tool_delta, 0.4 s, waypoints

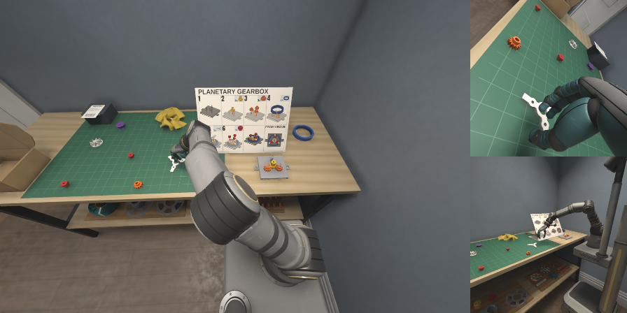R -220 536 390, 0 100 0, -95 0 33, 27, tips 12 19 105, 21 59 106, 5 59 106. Base. Camera 616, 0 79 61, 100 0 0

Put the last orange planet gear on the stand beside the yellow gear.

R607625506499500477499t500500500i500500500m500499500 B500500500
